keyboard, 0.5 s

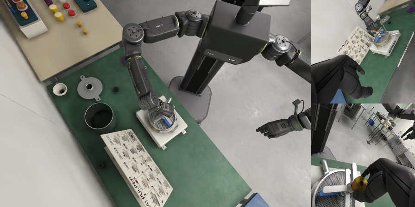R 114 865 290, 0 100 0, 100 0 1, 24, tips 12 14 104, 13 64 106, 5 37 62, -8 34 55, -18 33 50. L 538 742 175, 0 100 0, 97 0 22, 22, tips 12 -15 104, 12 -63 105, 5 -36 62, -8 -34 55, -18 -33 50. Base. Camera 1844, 7 93 36, 100 -7 0

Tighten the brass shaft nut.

R> f1 e17 x7 thumb 0 3 0 index 1 -9 -1
